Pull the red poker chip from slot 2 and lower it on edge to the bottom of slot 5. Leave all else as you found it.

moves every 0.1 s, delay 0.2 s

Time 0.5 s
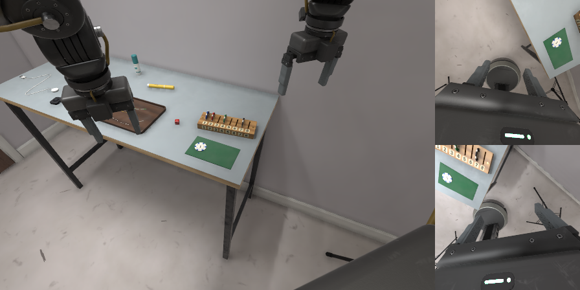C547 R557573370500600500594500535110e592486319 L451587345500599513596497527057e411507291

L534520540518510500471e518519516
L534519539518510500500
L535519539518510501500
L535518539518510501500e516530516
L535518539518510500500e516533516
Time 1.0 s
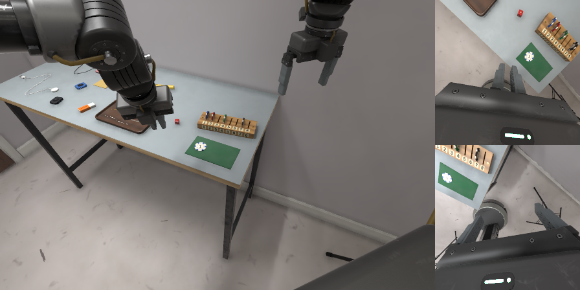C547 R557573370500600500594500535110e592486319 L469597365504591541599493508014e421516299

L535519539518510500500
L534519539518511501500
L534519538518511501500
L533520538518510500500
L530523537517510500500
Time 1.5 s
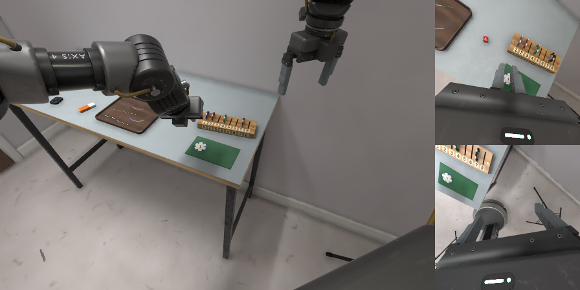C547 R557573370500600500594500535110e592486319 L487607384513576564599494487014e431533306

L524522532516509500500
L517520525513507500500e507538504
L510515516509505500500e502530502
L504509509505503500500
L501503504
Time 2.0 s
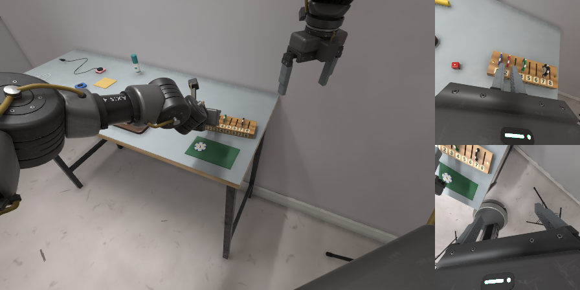C547 R557574370500600500594500535110e592486319 L498617399522559577596499473014e437551309

hold
L501500499501500500500
L500500500
hold
L500501501
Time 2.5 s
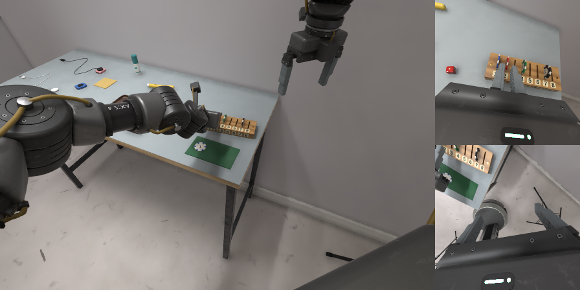C547 R557573370500600500594500535110e592486319 L499618400523557579596500472014e437552309

L502504505
L504507511
L504509514
L504508513e511517499
L502505509e507514499
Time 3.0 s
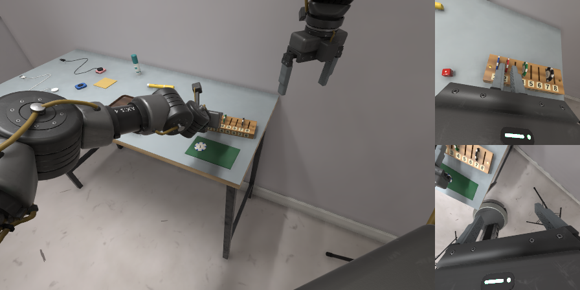C547 R557573370500600500594500535110e592486319 L500621404523557579596500472014e441556309

L501503505
L501501502
hold
hold
L499500500500500500487
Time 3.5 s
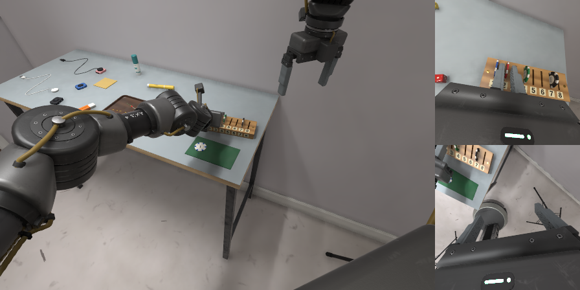C547 R557574370500600500594500535110e592486319 L501623406523557579596500472014e444560309

hold
hold
hold
hold
hold
hold
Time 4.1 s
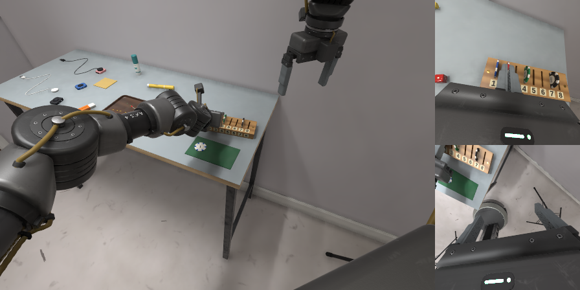C547 R557574370500600500594500535110e593486319 L501623406523557579596500472002e444560308

hold
L500495500
L500489500
L500483500
L501480499
L504479498
L509479497
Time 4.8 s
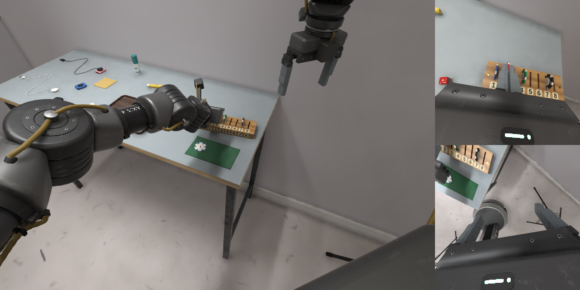C547 R557574370500600500594500535110e593486319 L501616406523557579596500472002e443556309

L518485495
L526491493
L530499491e524498499
L528504492e522505498
L521510494e513517499
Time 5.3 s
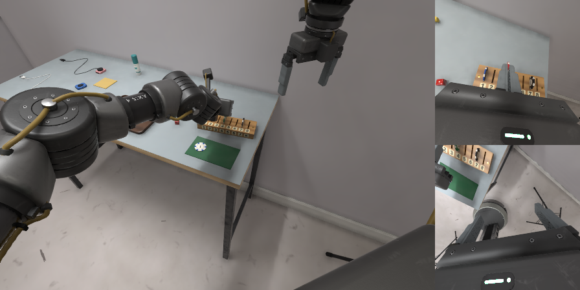C547 R557574370500600500594500535110e592486319 L510610403523557579596500472002e449553308

L512515496e504524499
L504515498e500521499
L501512500e501514499
L500508500e499509499
hold
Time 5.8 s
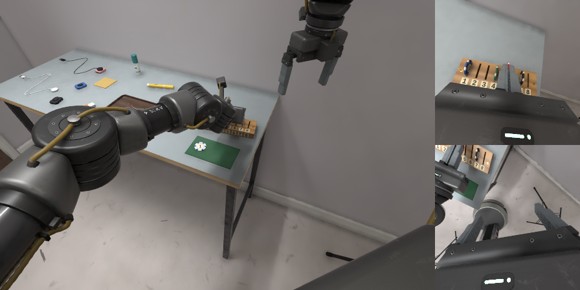C547 R557573370500600500594500535110e593486318 L517616402523557579596500472002e453561308

L499502500
hold
hold
hold
hold
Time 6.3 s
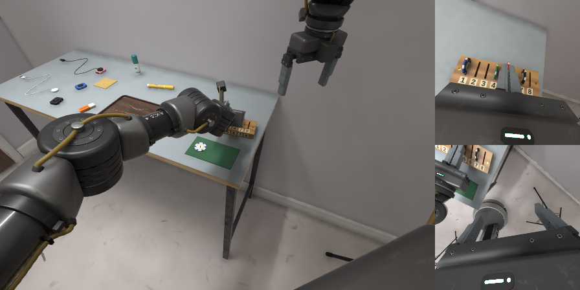C547 R557574370500600500594500535110e593486319 L517618402523557579596500472002e453563307

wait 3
L500502500
L500503500
L500503499
L499503500
L499503500
hold
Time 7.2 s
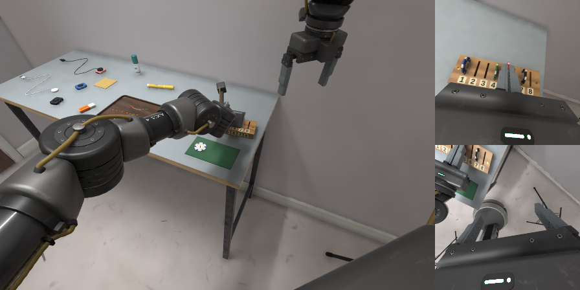C547 R557574370500600500594500535110e593486319 L516620402523557579596500472002e453564307

hold
hold
L500503499
L500506499
L500508500e500509499
L500507500e500509499
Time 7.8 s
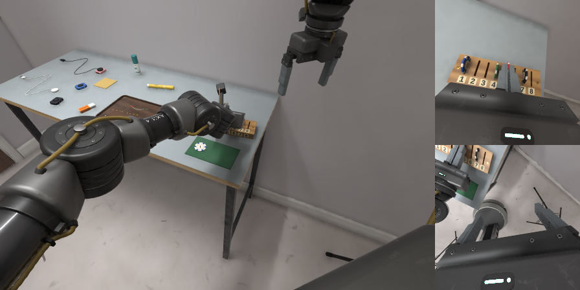C547 R557574370500600500594500535110e592486319 L516621402523557579596500472002e453565307

Le499506499
hold
hold
hold
hold
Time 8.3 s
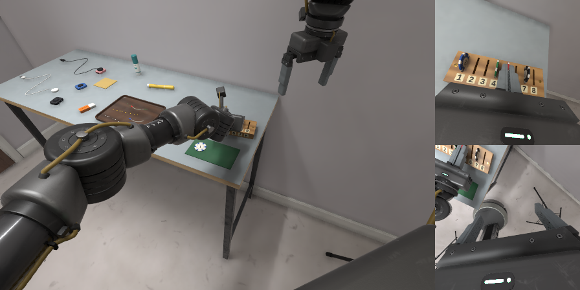C547 R557574370500600500594500535110e592486319 L516623402523557579596500472002e453567307

L500501500500500500511
hold
hold
hold
L499496496
L497490491
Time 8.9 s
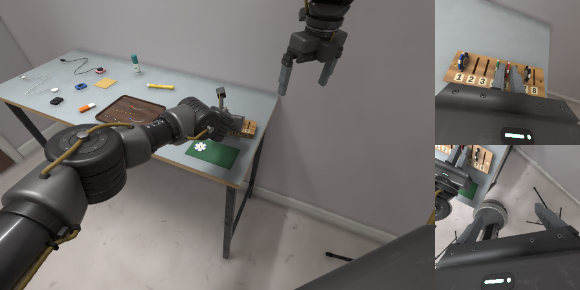C547 R557574370500600500594500535110e592486319 L516623402523557579596500472013e453567307

L495482483
L492473476
L492468473500500500527e471480503
L493469476e478479502
L495477484
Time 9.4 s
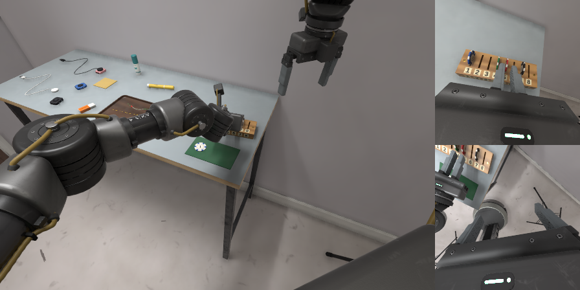C547 R557574370500600500594500535110e593486319 L514613392523557579596500472014e441561308

L498489493
hold
L500500500
hold
hold
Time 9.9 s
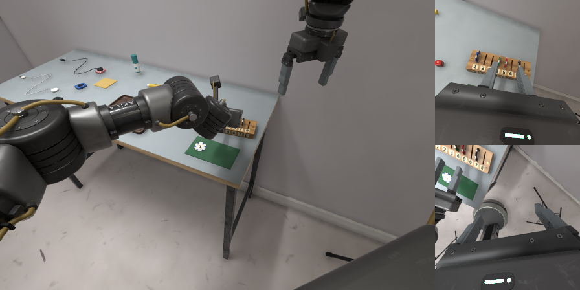C547 R557573370500600500594500535110e592486319 L513607388523557579596500472040e438557309

hold
hold
hold
hold
hold
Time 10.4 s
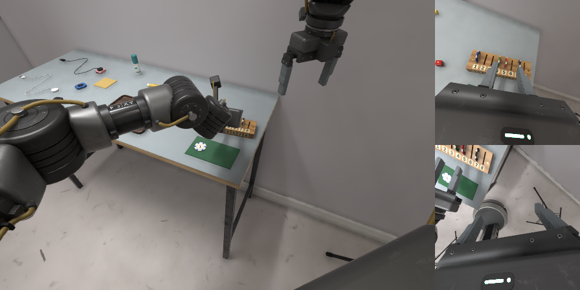C547 R557573370500600500594500535110e592486319 L512607388523557579596500472040e438557309

hold
hold
hold
hold
hold
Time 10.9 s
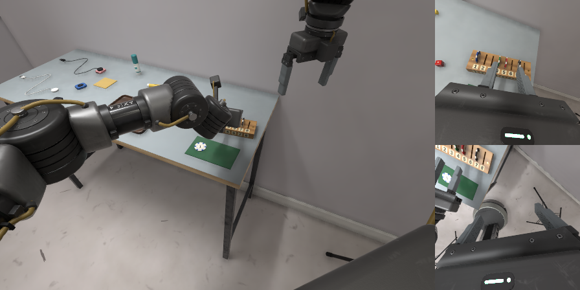C547 R557573370500600500594500535110e592486319 L512607388523557579596500472040e438557309

done
